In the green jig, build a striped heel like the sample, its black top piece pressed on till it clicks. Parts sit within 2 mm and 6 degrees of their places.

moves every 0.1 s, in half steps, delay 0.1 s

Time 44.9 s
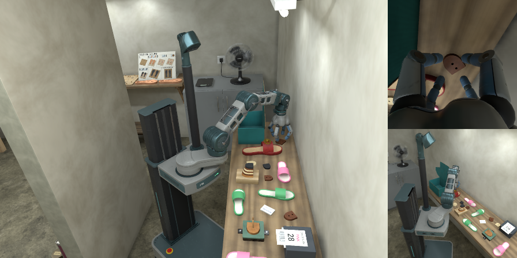C530 R614756647500600500580500440064t500458658i541500657m500541658r459500658e556671609

R500526498500518498500
R502526498500516500500t500505500i495500500m500495500r506500500
R500518498500510500500t500505500i495500500m500495500r506500500
R500512500t500505500i495500500m500495500r506500500
R500508500t500505500i495500500m500495500r506500500
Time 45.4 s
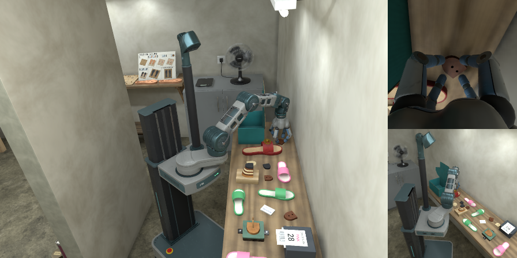C530 R614761647500600500573500432050t500466658i535500657m500535657r467500658e557672610

R500506500t500505500i495500500m500495500r506500500
R500504500t500505500i495500500m500495500r506500500
R500504500t500505500i495500500m500495500r506500500
R500508500t500506500i495500500m500495500r507500499
Rt500505500i495500500m500499500r506500499
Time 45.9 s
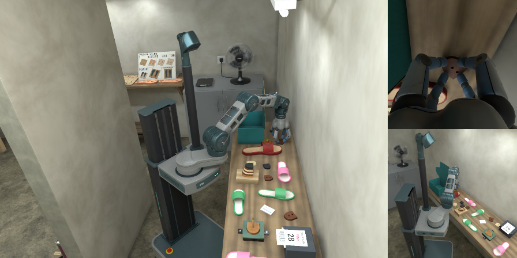C530 R614762647501600500573500432037t500473658i527500657m500529658r474500658e557672610

Rt500501499i495500500r501500499
Rt500505498i495500498m500493497r507500497
Rt500512495i485500493m500482493r517500493
Rt500518492i475500487m500473487r527500487
Rt500520491i472500485m500470485r529500485
Rr529500484
R500502500
R500492500
R500476496
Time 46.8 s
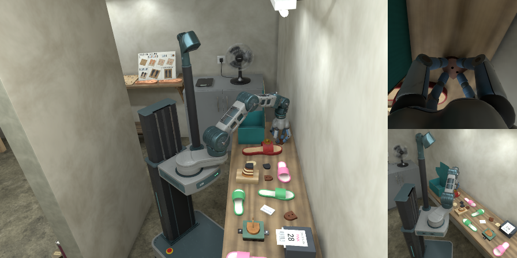C530 R614762647500600500573500432036t500473658i526500658m500529658r474500658e557672610

R498458490500498500500
R496440474502494498500
R494418452504486498500
R493404426506480496500
R487402410506476494500
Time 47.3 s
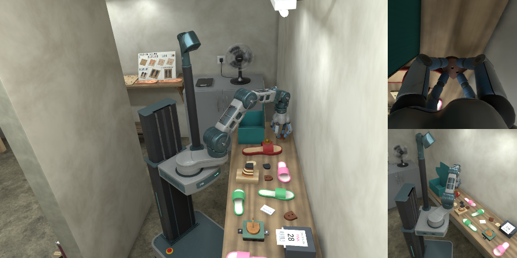C530 R613749642502600502576500435036t500473658i526500658m500529658r474500658e553665604

R479408400508472490500
R475416392508470486500
R469430386506468482500e423448391
R461444382504468480500
R455460378502468476500
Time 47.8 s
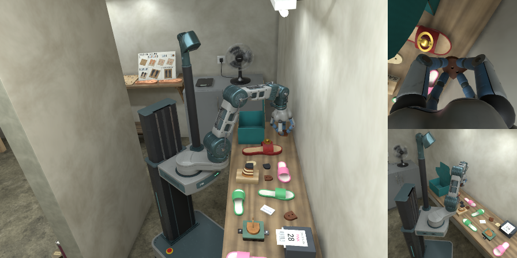C530 R608727616512599510590493456036t500473658i526500658m500529658r474500658e537648579

R451474378500466474500
R447488380494464474500
R445496380490464474500
R443502384486464476500
R443506388480464482500
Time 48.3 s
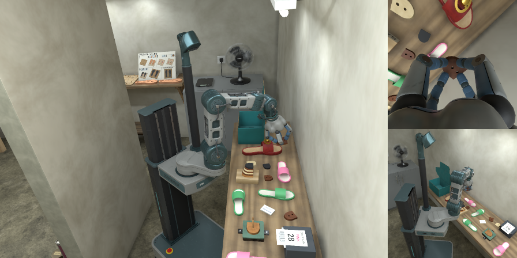C530 R595721581533593515594468490036t500473658i526500658m500529658r474500658e509641554

R445508390476464488500
R447510394472464492500
R447510396472462496500
R447512398470462500500
R447512400470464506500
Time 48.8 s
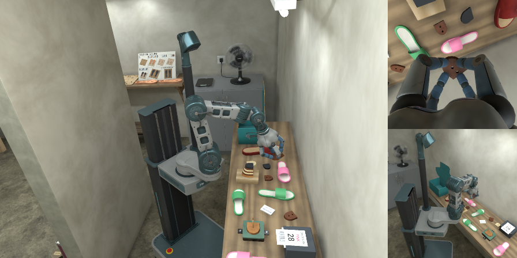C530 R581723553539592507587461530036t500473658i526500658m500529658r474500658e488642543

R447514402472464510500
R449514402474462512500
R449516400476462516500
R449516402480464518500
R451516402484464520500
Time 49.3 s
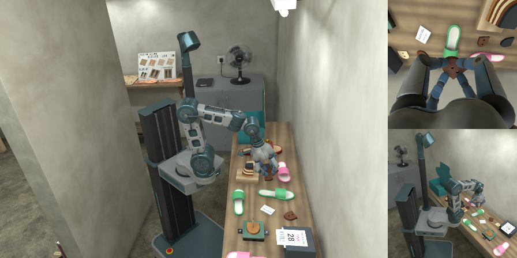C530 R567727526530595497573479565036t500473658i526500658m500529658r474500658e480642540

R449516402488464522500
R449514402490464522500
R449514402492462520500
R449514402496462518500
R449516402498462518500
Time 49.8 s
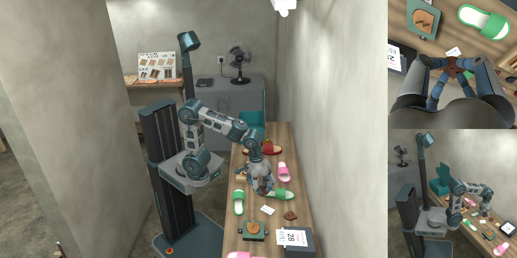C530 R553731500514599496549497587036t500473658i526500658m500529658r474500658e484641534

R447518402500462516500
R451520408502464514500
R455526416504468512500
R466532438502476508500
R480536464500486504500
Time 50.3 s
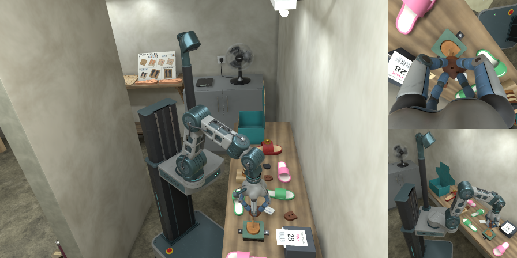C530 R540737476501600501519499598036t500473658i526500658m500529658r474500658e489643521

R494530486498494502500
hold
Rt500515494i480500490m500478490r522500490
hold
hold
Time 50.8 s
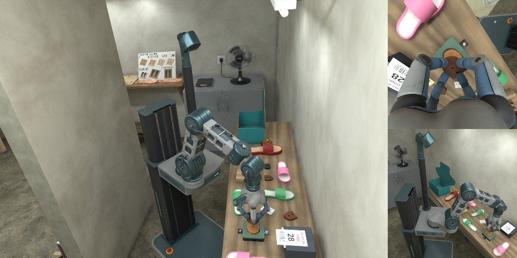C530 R539742473500600500515500599036t500473658i526500658m500529658r474500658e492645517

R500504500
R500508500
R500510500
R500510500
R500514500
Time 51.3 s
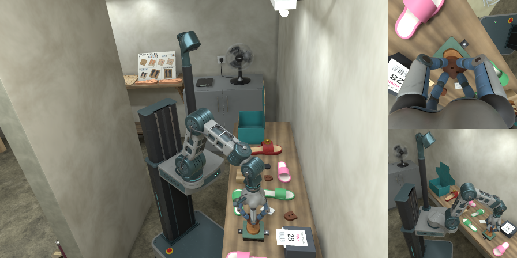C530 R539743473500600500515500599036t500473658i526500658m500529658r475500658e492645517

R500516500
hold
hold
hold
R500512500
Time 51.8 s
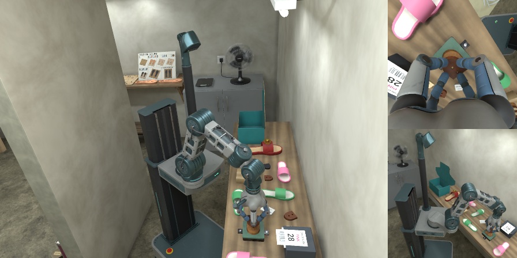C530 R539746473500600500515500599036t500473658i526500658m500529658r475500658e493646516

R500524500
R500532500
R500534500
R500530500
R500524500
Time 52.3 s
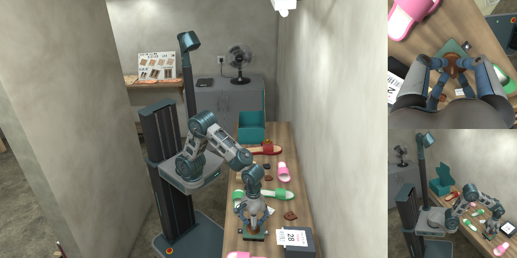C530 R539752473500600500515500599036t500473658i526500658m500529658r475500658e495647514

R500514500
R500506500
R500502500
hold
Rt500515493i479500490m500477490r523500489
Rt500517492i476500488m500474488r525500487
Rt500519491i474500486m500471486r528500485
Rt500516492i477500488m500475488r524500487
R500500500t500505496i491500494m500488494r510500494
R500498500t500492499i508500499m500505499r492500499
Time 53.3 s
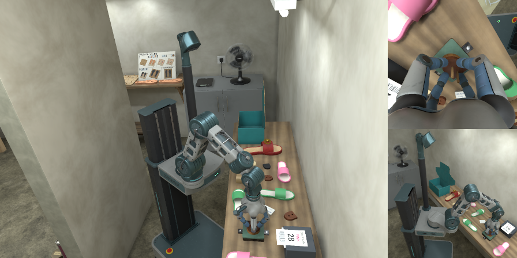C530 R539755473500600500515500599036t500473658i526500658m500529658r475500658e496648513

Rt500487500i514500500m500510500r486500500
R500486500t500486501i516500501m500513500r484500500
R500466500t500493501i509500501m500508501r490500501
R500446500m500503500r497500500
R500434500
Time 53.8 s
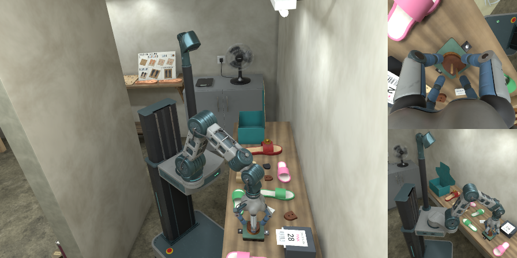C530 R539752473500600500515500599060t500460657i540500658m500539657r461500657e495647514

R502434514498496498500
R508440536498486496500
R513454570494472492500
R521470602490460488500
R525480624490450484500
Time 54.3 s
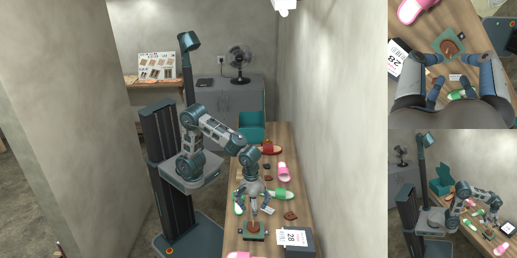C530 R540736481504600497505502600060t500460658i540500658m500540657r460500657e486643524

R527486634490448480500
R525486634492446480500
R527486634494446482500
R527486634496446484500
R527490634498444488500e472508482
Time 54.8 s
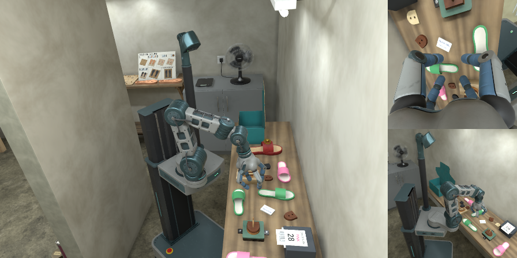C530 R548731518524597494457516589060t500460658i540500658m500540657r460500657e468642537

R527492634500444494500e500502472
R525494634500444500500
R525496638498446504500
R525496638496446510500
R523502636492446514500
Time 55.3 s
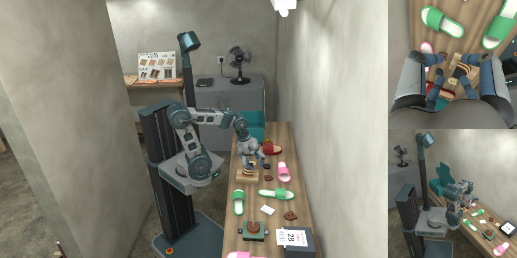C530 R554729554526596505420519557060t500460658i540500658m500540657r460500657e470643532

R523514634488446518500
R519536628486446520500
R517562616488446520500
R511582594490450518500
R507592572494458516500
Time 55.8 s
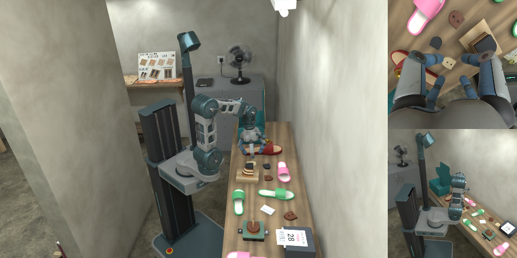C530 R559739586507600502401507511060t500460658i540500658m500540657r460500657e499641545

R504586546496470510500
R502568522500484504500
R500544506
hold
R502504498
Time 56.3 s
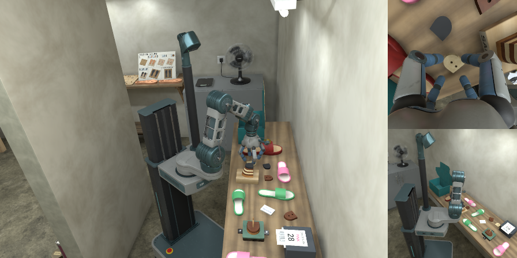C530 R559756595500600500400500491060t500460658i540500658m500540657r460500657e516645560

R500500498
hold
R500502498t500505500i495500500m500495500r505500500
R500512500500498500500
R500522500t500505500i495500500m500495500r505500500
R502524500500498502500t500505500i495500500m500495500r505500500
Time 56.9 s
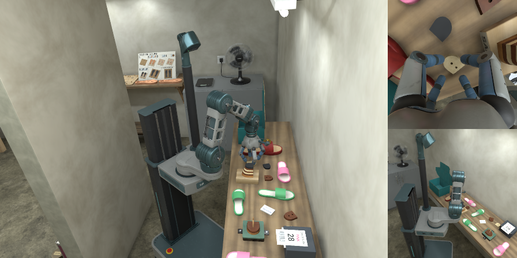C530 R559757595500600500400500491054t500464658i537500658m500536657r464500657e517645560

R502518500t500505500i495500500m500495500r505500500
R500512500t500505500i495500500m500495500r505500500
R500508500t500505500i495500500m500495500r505500500
R500506500t500505500i495500500m500495500r505500500
R500506500t500505500i495500500m500495500r505500500
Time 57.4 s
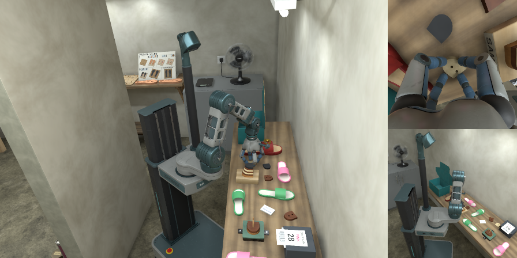C530 R559762595499600500400499490041t500470658i531500658m500530657r470500657e520646562

Rt500505500i495500500m500495500r505500500
R498506500t500506500i495500500m500500499r505500500
R500508500t500501500i495500500r505500500
Rt500502499i499500499m500497499r501500499
Rt500508496i489500495m500486496r511500495
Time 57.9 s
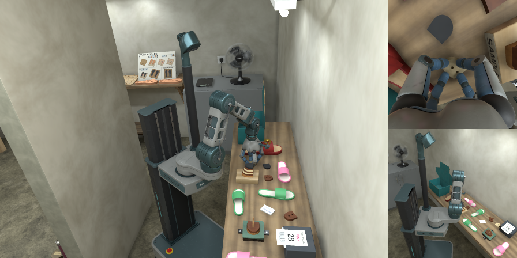C530 R560762595500600500400500491034t500476658i524500658m500529657r476500658e520646562

Rt500515493i479500489m500477490r521500489
Rt500519490i472500485m500470485r527500485
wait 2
R498490498
R498466494500502498500
R504428478502512496500
R508402458506524494500
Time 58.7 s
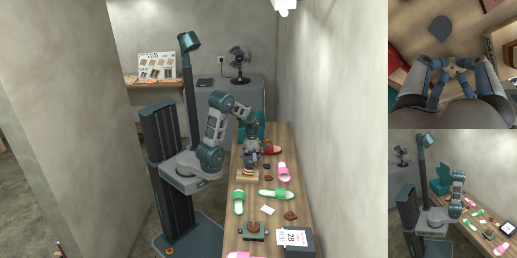C530 R559759595500600500400500491033t500476657i524500658m500528658r476500658e518646561

R509392434508536490500
R507396416510546486500
R501412398512552480500
R495430386514556478500
R485454376514556476500
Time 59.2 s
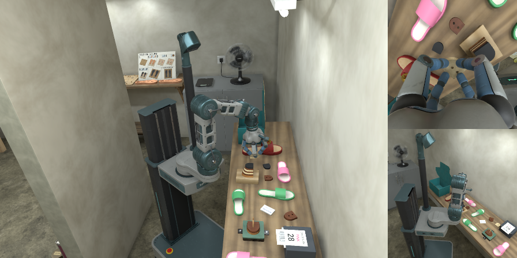C530 R561734577513599506404511525033t500476657i524500658m500528658r476500657e495641541

R477476370512556478500
R471492368508554482500
R469502368504554488500
R469508370502554496500
R467512370502554502500
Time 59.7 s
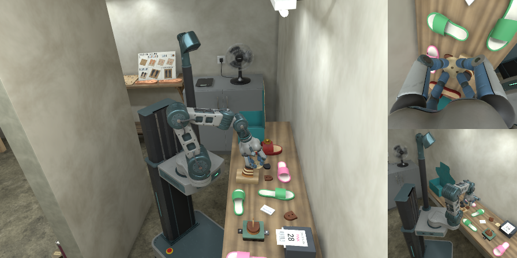C530 R557727547532595506427521565033t500476657i524500658m500528658r476500657e467644533

R467516370504552508500
R469516370504552512500
R469516368506552518500
R469516370508552524500
R469514370512552524500
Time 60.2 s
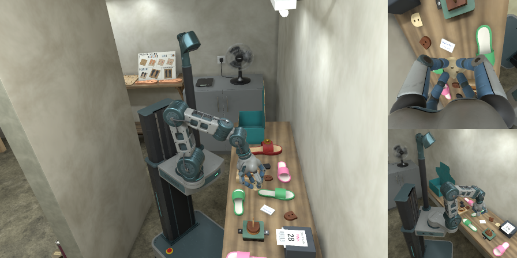C530 R549731512527596494465515593033t500476657i524500658m500528658r476500657e469642535

R471514372512552524500
R473520382512548522500
R477528398510540518500
R485534434506526512500
R492538468502512506500
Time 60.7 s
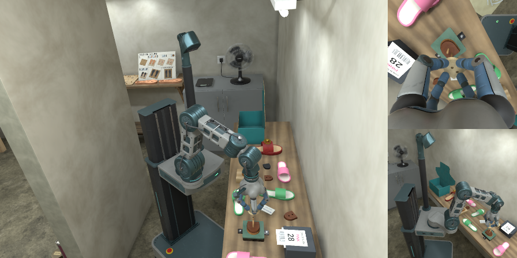C530 R540736477503600500511500599033t500476657i524500658m500528658r476500657e488644521

R500526492498504502500
hold
hold
hold
hold
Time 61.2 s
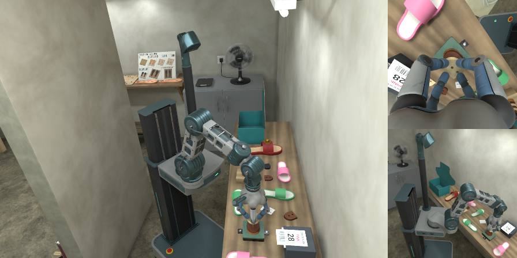C530 R539742473500600500517500599033t500476657i524500658m500528658r476500657e491645517

hold
R500502500
R500504500
hold
R500502500
hold
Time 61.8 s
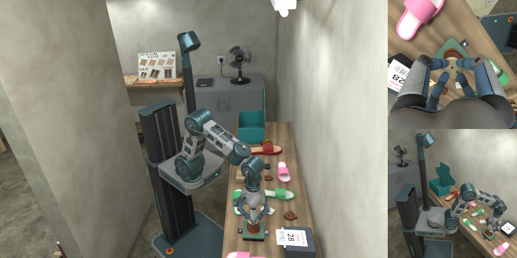C530 R539742473500600500517500599033t500476657i524500658m500528658r476500657e491646517

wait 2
R500502500
hold
R500506500
R500510500
R500514500
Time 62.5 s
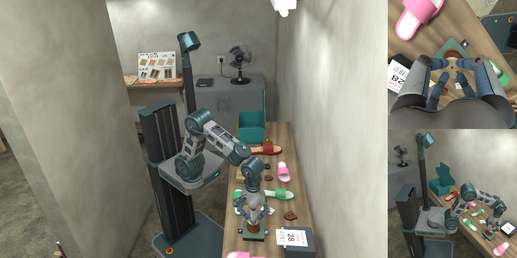C530 R539743473500600500517500599033t500476657i524500658m500528658r476500658e492646517

R500514500
R500510500
hold
hold
hold
R500508500
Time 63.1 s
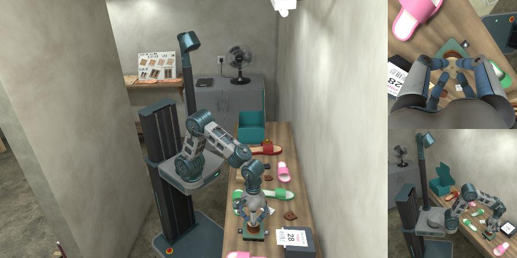C530 R539746473500600500517500599033t500476657i524500658m500528658r476500657e492646516

R500516500
R500524500
R500528502
R500526502
R500518500
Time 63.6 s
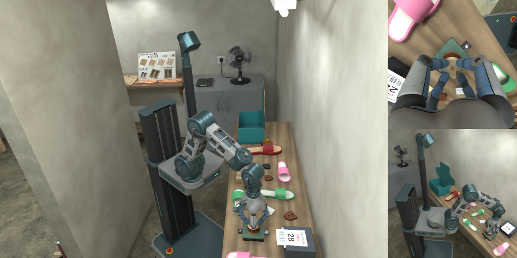C530 R539751473500600500517500599033t500476657i524500658m500528658r476500657e494647514

R500510500
R500506500
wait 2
R500500500t500516492i475500487m500473487r524500487
R500498500t500505496i490500494m500487494r510500494
Rt500491500i507500499m500503499r492500499
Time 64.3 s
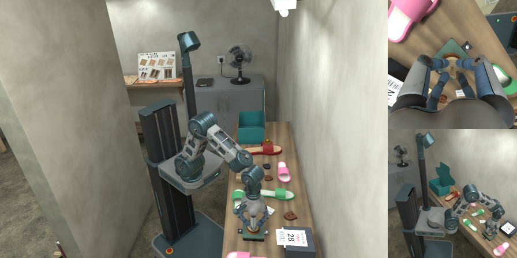C530 R539753473500600500517500599033t500476657i524500658m500528658r476500657e495648513

R500494500t500486500i513500500m500510499r486500500
R500480500t500485501i516500501m500512500r484500501
R500462500t500492501i510500501m500509501r490500501
R500448502t500498500i504500500m500503500r497500500
R502442502498502500500t500501500
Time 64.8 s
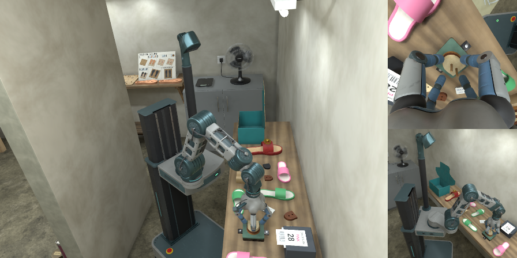C530 R539749473500600500517500599058t500461657i538500658m500538657r462500657e493647515

R516446508498512498500
R534458516496524494500
R562486526494542486500
R586512535492560480500
R602530539496570480500
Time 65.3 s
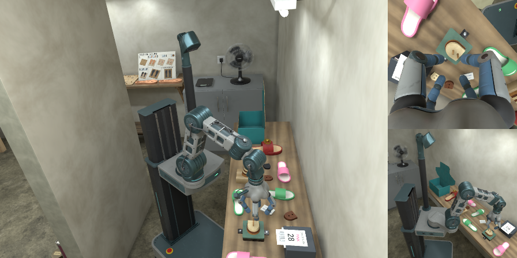C530 R544737475504600497529502596057t500462657i538500657m500538657r462500657e492644521

R608536539502572484500
R606540537510570494500i499500500
R604540535514568504500
R594540533516562514500
R578540527514552516500
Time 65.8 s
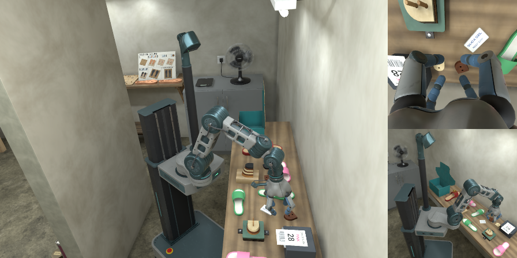C530 R573747486509599494583496556057t500462657i538500657m500538657r462500657e512648522

R548542516508532510500
R520540506502514504500
R504524502500504500500
hold
hold
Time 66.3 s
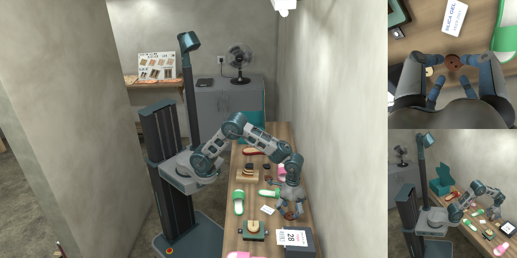C530 R584756490500600500595501532057t500462657i538500657m500538657r462500657e529656520

hold
R500512500500498500500t500505500i496500500m500496500r504500500
R500524500
R500524500500498500500t500505500i496500500r504500500
R500516500t500505500i496500500m500496500r504500500
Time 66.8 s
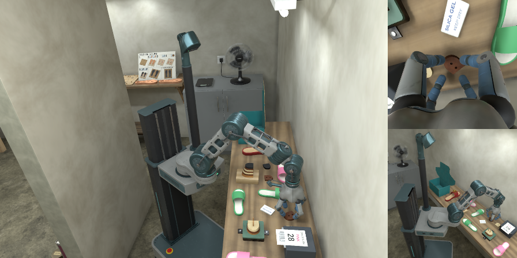C530 R584759490500600500595500532051t500466657i535500657m500536657r464500657e529657519

R498512500t500505500i496500500m500496500r504500500
R500510500t500505500i496500500r504500500
R500506500t500505500i496500500m500496500r504500500
R500504500t500505500i496500500m500496500r504500500
R500504500t500505500i496500500r504500500
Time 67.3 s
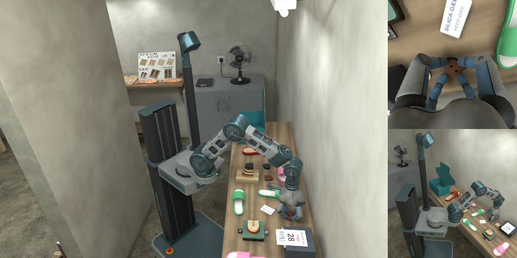C530 R584762490500600500594500533039t500473657i530500657m500531657r470500657e530658519

R500506500t500505500i496500500m500496500r504500500
Rt500505500i496500500r504500500
Rt500499500i496500500m500496500r504500500
Rt500499500i496500500m500501500r504500500
Ri496500500r504500500
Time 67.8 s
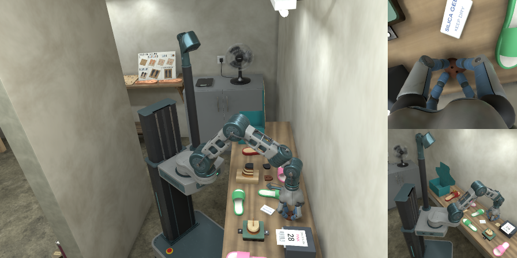C530 R584762490500600499594500533031t500478658i524500657m500528657r476500657e530658519

Ri501500500r504500500
Rt500503499i496500498m500496499r504500498
Rt500510496i485500493m500485494r514500493
R500498500t500516492i476500487m500475488r523500487
R500480500t500518491i473500485m500473486r526500485
R486458496498490496500e464480502
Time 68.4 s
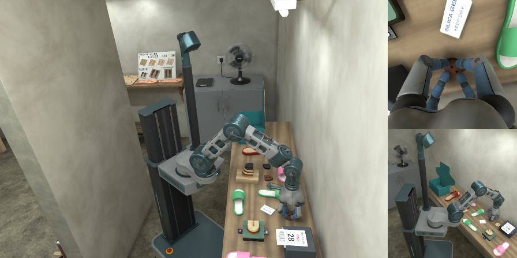C530 R584762490500600500594500533030t500477657i523500657m500527657r478500657e530658519

R462444488494474490500
R434444475490456486500
R414452467484442484500
R400456463482434488500
R394456461486430498500
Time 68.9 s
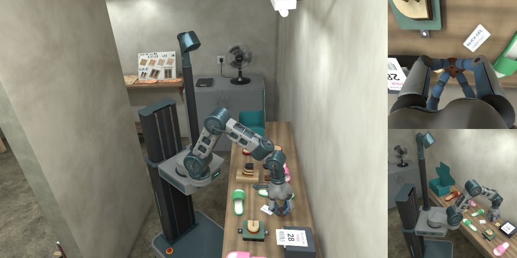C530 R570749485512599492577496564030t500477657i523500657m500527657r478500657e511649520

R396456463494430510500
R400458463502430520500
R412466465506438522500
R428478471510450520500
R450498480508464516500
